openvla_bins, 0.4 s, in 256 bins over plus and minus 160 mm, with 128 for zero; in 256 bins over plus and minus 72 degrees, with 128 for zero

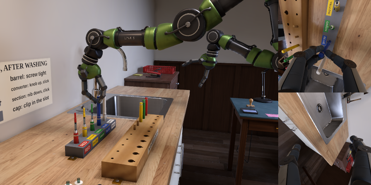R 300 -101 1349, -58 58 57, -53 -80 28, 126, tips 0 -75 146, 12 74 147, -12 74 147. L -167 27 960, 24 96 15, -96 21 20, 1, tips 0 9 144, 12 -10 146, -12 -7 145. Base. Camera 365, 2 -98 -20

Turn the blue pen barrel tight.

128 128 128 128 128 128 255 128 128 128 128 128 128 128 128 128 128 127 127 128 124 127 39 128 144 132 128 115 131 128 113 131 128 128 128
